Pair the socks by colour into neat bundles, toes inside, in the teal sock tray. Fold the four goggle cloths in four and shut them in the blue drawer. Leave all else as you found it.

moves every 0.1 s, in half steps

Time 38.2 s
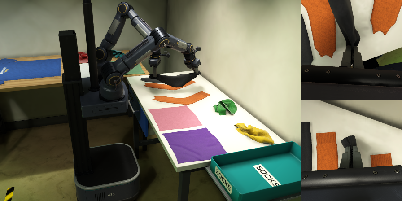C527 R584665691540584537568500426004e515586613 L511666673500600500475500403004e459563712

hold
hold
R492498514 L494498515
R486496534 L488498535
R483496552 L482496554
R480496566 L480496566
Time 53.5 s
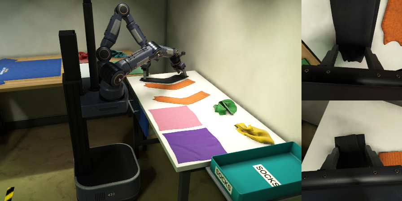C527 R567689748540584537568500426060e506617660 L494691730500600500475500403060e450567736

R485440456499502502496 L496474498500516500494
R492448448 L499484497500522500500
R496460445496502503500 L498490499500530500500
R496472445495504504500 L498494499501532498500
R496476448 L498496499503532499496
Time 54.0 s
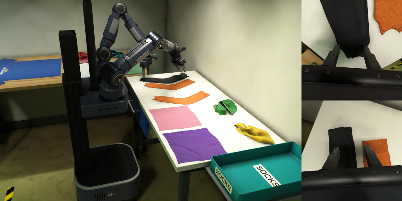C527 R564677733539585534566500425056e507599649 L494687730500600500450500413050e446566737

R497480451498502504500 L496496498502534501500
R497482451498504504496 L496496498500532500500
R498482449496504503500 L498496499500532500500
R498482449496502503495 L498498499500532500496
R497486446498502504500 L498498499500532500500
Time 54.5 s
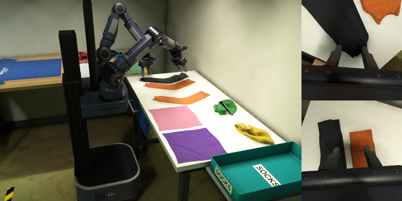C527 R564672720538587531564500423052e507590639 L493687731500600500426500433046e445566739

R496488445498504504500 L497498496500532500500
R495486438496504503500 L496498498500532500500
R492486434495504504497 L498498499500534500497
R490488431497504505500 L498498499500534500500
R487490427497504505500 L496498498500532500500
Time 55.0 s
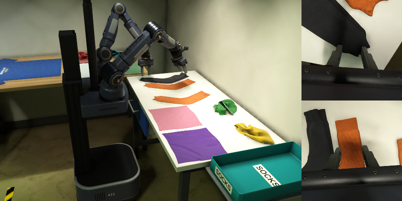C527 R562669702536589528561500421048e506581628 L493686731500600500409500460043e444567741

R486490424498504504500 L496500498500532500500
R486490424498504504497 L498500499500532500497
R486490422495504504500e492476443 L498500499501532498500
R482490420495504504500 L498500499501532498500
R481492417497506505500 L496502498500532500500
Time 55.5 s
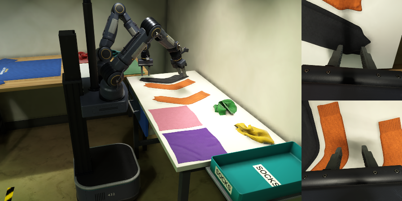C527 R559667681534591524558500418045e503573613 L493687731500600500401500490040e443568742

R479492413497506505497 L496502498500532500500
R479494413497504505500 L496502498500530500500
R478494415495504504500 L498504499500528500496
R477496417495506504500 L498506499500526500500
R475496416497506505500 L498504499500524500500
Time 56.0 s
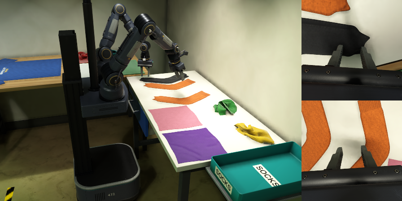C527 R553665658531593520553500415042e495566597 L492688731500600500402500517037e444569744

R480498432497504505500 L498502499500518500500
R485498453498502504497 L498502499500512500500
R493498476499502502497 L498502499500506500500
hold
hold
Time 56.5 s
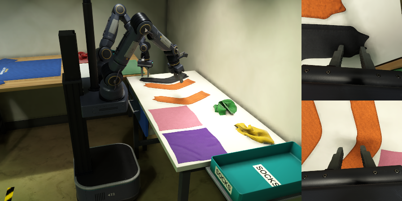C527 R550665649529594518552500414039e490564591 L492689730500600500403500525036e444570745

R498500499
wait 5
R499498502 L497500501
hold
hold
hold
L498502499
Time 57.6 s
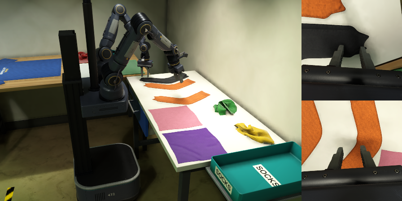C527 R550665649529594518552500414039e491564591 L492689731500600500403500525036e444570745

L499506497
L497512496
L497516496
L498516495
L497514496
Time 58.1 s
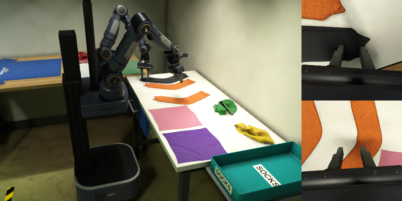C527 R550665649529594518552500414039e491564591 L492693730500600500403500525036e447572746

L497512496
L499508497
hold
L498502499
R498500499
hold
L498502499500502500494
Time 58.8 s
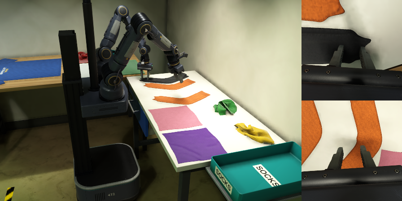C527 R550665649529594518552500414039e491564591 L492694730500600500403500525036e449572746

L501502498
L504502497500500500490
L504502497
L504502497500500500493
L504502497
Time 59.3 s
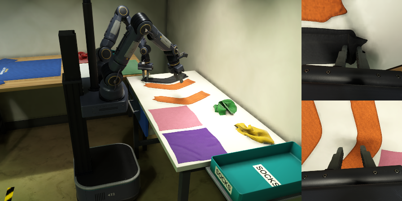C527 R550665649529594518552500414039e491564591 L493694729500600500403500525020e449573746

L504502497500500500494
L505502496
L504502497500500500495
L505502498
L504502497500500500497
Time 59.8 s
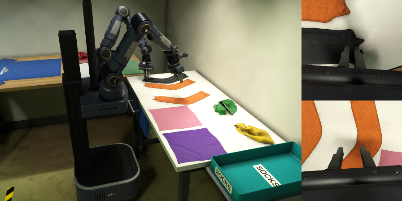C527 R550665649529594518552500414039e491564591 L495694729500600500403500525006e450573746

L505502498
L505502498
hold
hold
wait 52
L499494497501500503500
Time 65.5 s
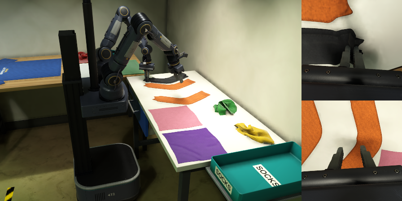C527 R550665649529594518552500414039e491564591 L495694729500600500403500525006e451573746

L499484497502498505500
L504472497502496508500
L506462497502496508500
L511462497503496511500
L514462496503494515500
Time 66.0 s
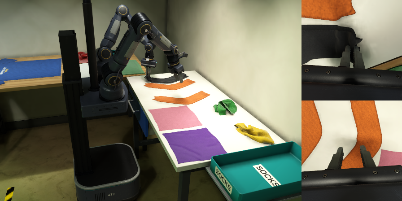C527 R550665649529594518552500414039e491564591 L498686728491600503403490522006e450572744

L519468494503494515500
L523470495503494515500
L526474494501492514500
L529476493501490514500
L530482496502492513500
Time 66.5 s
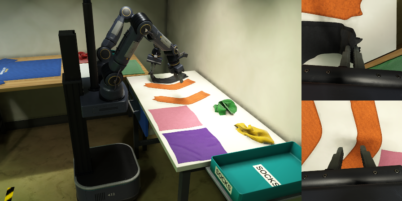C527 R550665649529594518552500414039e491564591 L505678727476597503404476514006e457574742

L531484497502492513500
L527488496503492511500
L518492496502494508500
L508496498
hold
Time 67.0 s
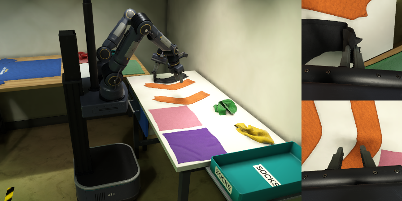C527 R550665649529594518552500414039e490564591 L511676726469595503405469509006e465578740

hold
hold
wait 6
L507500499501498503500
L514500499501496507500
L524500497501494512500
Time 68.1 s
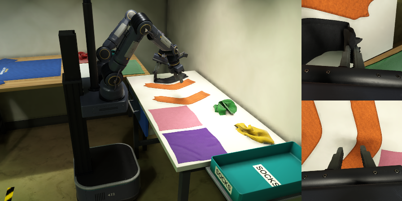C527 R550665649529594518552500414039e491564591 L513677726466594503406466507006e467580740

L530500498501494512500
L533502498501494514500
L535504498501492514500
L535506498501492512500
L532506499501492512500
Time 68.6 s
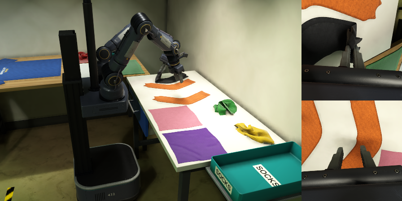C527 R550665649529594518552500414039e490564591 L523678726454589500411454501006e479590736

L531510501501494512500
L530514500501494512500
L527520501501494510500
L524524502500494509500
L521528502499494506500
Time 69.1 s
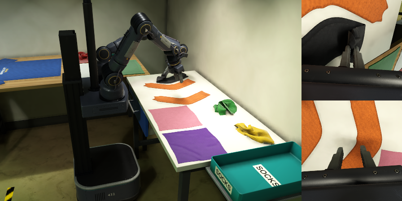C527 R550665649529594518552500414039e490564591 L531683726445584497417445496006e489604732

L518530501499496506500
L513526500500496504500
L509518500
hold
hold
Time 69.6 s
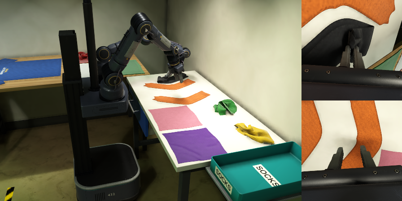C527 R550665649529594518552500414039e490564591 L534688726443582496418443494006e494612730

L498500499
L498500499
hold
L500498500
L502498501500500500506
L502498501
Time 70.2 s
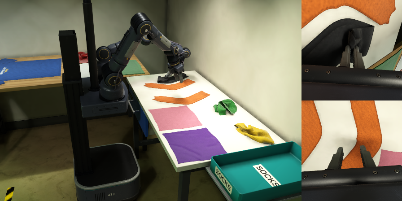C527 R550665649529594518552500414039e490564591 L535688726443582496418443494006e494613729

L503498499500500500514
L503498499
L504498500500500500515
hold
L500498500
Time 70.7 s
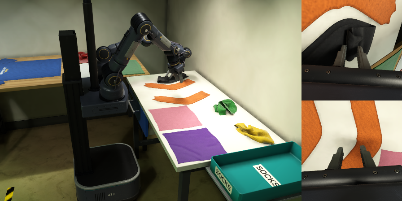C527 R550665649529594518552500414039e490564591 L536688727443582496418443494024e495615728

hold
L498498499
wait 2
L504498500
L509496500501500498503
L516494500501500494500
